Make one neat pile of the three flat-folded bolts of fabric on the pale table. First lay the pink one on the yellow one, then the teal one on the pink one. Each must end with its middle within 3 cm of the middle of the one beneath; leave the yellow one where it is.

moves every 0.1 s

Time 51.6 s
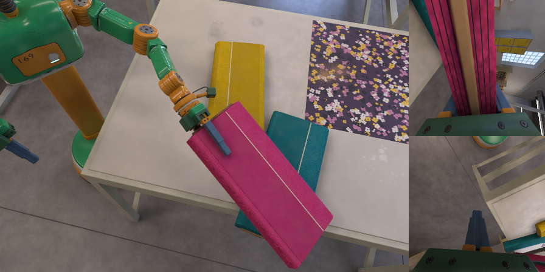C563 R384695328537591485571483569000e310642341 L521672323560532426535407489044e461658413

hold
hold
hold
hold
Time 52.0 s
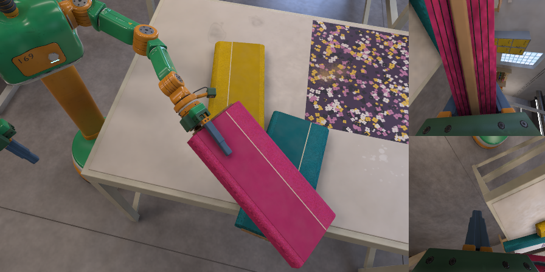C563 R384695328537591485571483569000e310642341 L521672323560532427535407489044e461658413

hold
hold
hold
L501499501498500498500
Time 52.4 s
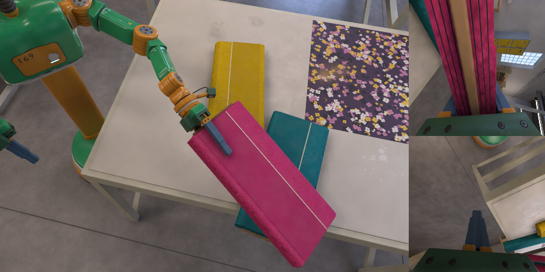C563 R384695328537591485571483569000e310642341 L521672323561532427535407489044e460658413

L502504501499501500500
L507502503499497498500
L504500502500497497500
L497499501500501499500
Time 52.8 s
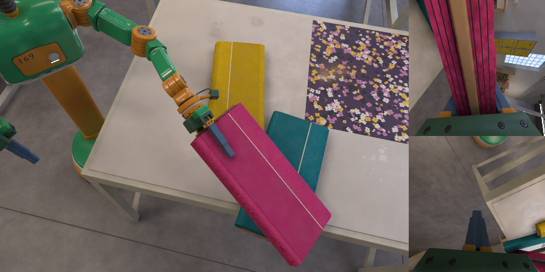C563 R384695328537591485571483569000e310642340 L522675323558537428540409486043e459657411

L497497502500501499500
L495497503501501500500
L492498503501501501500
L488497502502502501500
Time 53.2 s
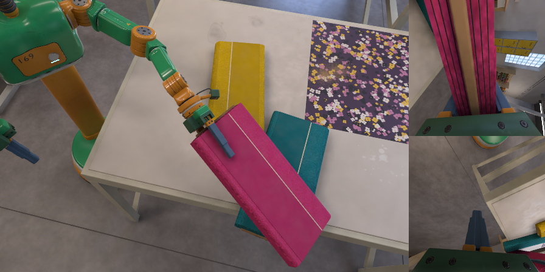C563 R384695328537591485571483569000e310642341 L522675323558537427540410486044e459657410

L484496502503503501500
L480495502503503501500
L478496502503503501500
L477496501504504501500
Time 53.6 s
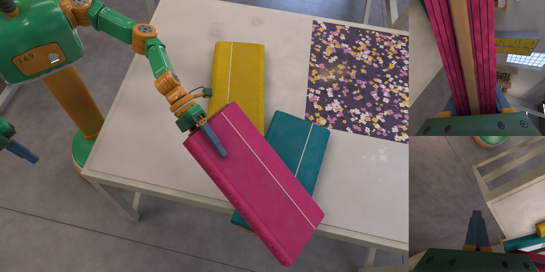C563 R384695328537591485571483569000e310642341 L517673322558539429540410484043e460656412

L476495501504504501500
L475495501505504501500
L476496502505504501500
L476497502505504501500
